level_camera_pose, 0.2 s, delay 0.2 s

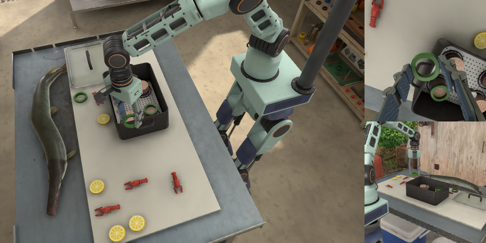R -165 792 597, 0 100 0, -85 0 52, 51. Base. Camera 957, 1 81 59, 100 -1 0
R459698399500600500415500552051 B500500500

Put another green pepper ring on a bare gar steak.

R452699418500600500417500556051
